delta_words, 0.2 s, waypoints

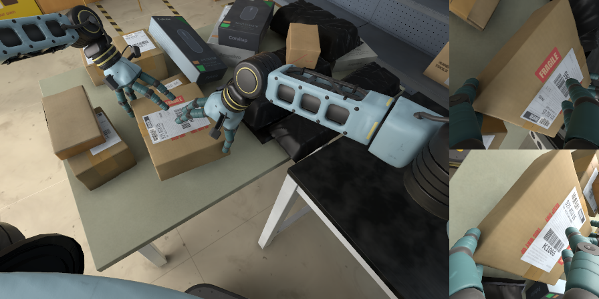R -46 468 388, -48 87 16, -82 -50 28, 112, tips 19 -69 130, 19 66 131, -19 66 131, -19 -69 130. L -197 468 469, 47 87 -16, 82 -50 -27, 112, tips 19 66 131, 19 -71 129, -19 -68 130, -19 66 131. Camera 600, 0 82 57, 100 0 0

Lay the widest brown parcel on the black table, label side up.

R left 4 up 9 away 1 tipleft 1 close 8t499513505i500500500m500500500r500514505 L right 5 up 9 near 3 tipright 1 close 7i500525508m500511504
